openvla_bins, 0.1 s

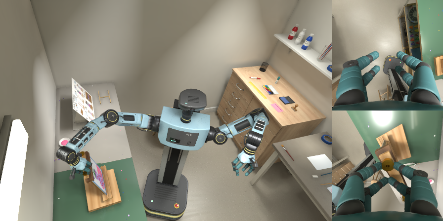R -457 338 1256, 13 56 82, -99 3 14, 20, tips 18 -18 130, 19 18 131, -19 7 127, -19 -5 127. L 409 335 1212, -16 88 45, -97 -7 -22, 36, tips 19 26 131, 19 -26 131, -19 -26 131, -19 26 131. Base. Camera 1589, 12 -70 -70

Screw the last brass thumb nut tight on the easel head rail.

130 129 127 132 147 153 12 128 128 128 128 128 128 128 128 128 128 128 128 128 128 128 128 128 128 83 128 128 128 128 128 128 128 128 128 128 128 128 128 128 128
